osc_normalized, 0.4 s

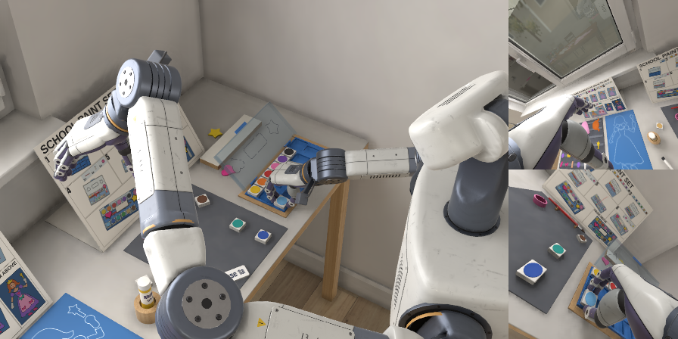R 409 -470 22, 9 -12 -99, 94 -33 12, 25, tips 14 27 124, 23 67 125, 7 67 125, -10 42 56, -22 42 51. L 625 -10 518, 0 0 -100, -100 0 0, 96, tips 15 12 123, 21 -106 124, 4 -106 125, -13 -107 122, -28 -104 102. Base. Camera 204 746 1310, 16 -70 -69, -98 -21 -1

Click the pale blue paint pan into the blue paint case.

[0.000, 0.000, 0.000, 0.000, 0.000, 0.000, 0.52, -0.016, -0.131, 0.039, 0.003, 0.067, 0.014, 0.004, 0.073, 0.024, 0.001, -0.007, 0.002, 0.000, 0.000, 0.000, 0.000, 0.000, 0.000, 0.000, 0.000, 0.000, -1.00, 0.000, 0.000, 0.000, 0.000, 0.000, 0.000, 0.000, 0.000, 0.000, 0.000, 0.000, 0.000, 0.000, 0.000, 0.000, 0.000, 0.000, 0.000]
